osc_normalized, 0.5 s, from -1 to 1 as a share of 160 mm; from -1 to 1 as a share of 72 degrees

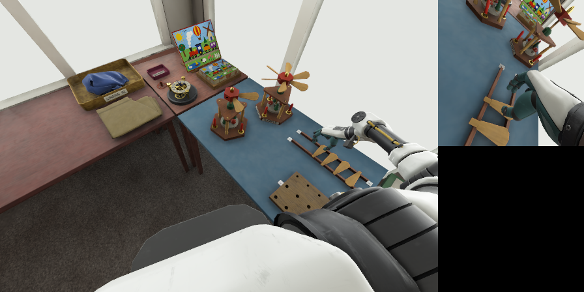R 325 -635 65, -2 0 -100, 97 26 -2, 40, tips 15 19 125, 24 75 126, 7 75 125, -10 40 66, -21 39 60. Base. Camera 57 -31 732, 52 -18 -83, -32 -95 0

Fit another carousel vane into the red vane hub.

[-0.070, -0.044, -0.068, -0.001, -0.017, 0.001, 0.16, 0.000, 0.000, 0.000, 0.000, 0.000, 0.000, 0.000, 0.000, 0.000, 0.000, 0.000, 0.000, 0.000, 0.000, 0.000, 0.000, 0.000, 0.000]
